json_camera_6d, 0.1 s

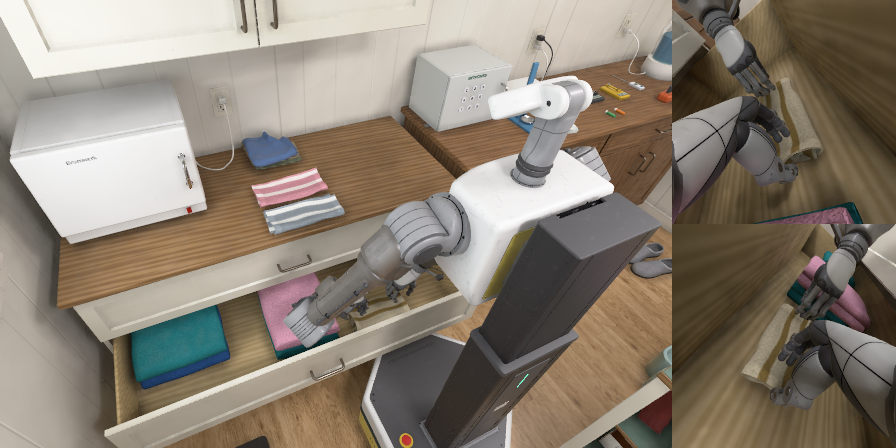R 263 288 1583, 3 69 72, -93 27 -23, 45, tips 14 20 134, 25 81 135, 7 82 135, -11 82 131. L 69 347 1515, -7 72 69, -86 30 -40, 45, tips 14 -20 134, 25 -82 136, 7 -81 135, -12 -82 132. Base. Camera 1375, 3 -71 -71
{"right": {"position": [0.263, 0.288, 1.583], "rotation": [0.354, 0.670, -0.652, -0.935, 0.274, -0.226], "gripper": 0.045, "thumb": [0.014, 0.020, 0.134], "index": [0.025, 0.081, 0.135], "middle": [0.007, 0.082, 0.135], "ring": [-0.011, 0.082, 0.131]}, "left": {"position": [0.069, 0.347, 1.515], "rotation": [0.498, 0.624, -0.602, -0.864, 0.302, -0.402], "gripper": 0.045, "thumb": [0.014, -0.020, 0.134], "index": [0.025, -0.082, 0.136], "middle": [0.007, -0.081, 0.135], "ring": [-0.012, -0.082, 0.132]}, "base": [0.000, 0.000, 0.000]}

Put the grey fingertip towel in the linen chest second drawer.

{"right": {"position": [0.263, 0.274, 1.568], "rotation": [0.355, 0.669, -0.653, -0.934, 0.274, -0.227], "gripper": 0.045, "thumb": [0.013, 0.020, 0.134], "index": [0.025, 0.082, 0.135], "middle": [0.007, 0.082, 0.135], "ring": [-0.011, 0.081, 0.131]}, "left": {"position": [0.070, 0.333, 1.502], "rotation": [0.498, 0.622, -0.604, -0.865, 0.303, -0.401], "gripper": 0.045, "thumb": [0.014, -0.019, 0.134], "index": [0.025, -0.082, 0.136], "middle": [0.007, -0.082, 0.136], "ring": [-0.012, -0.082, 0.132]}, "base": [0.000, 0.000, 0.000]}
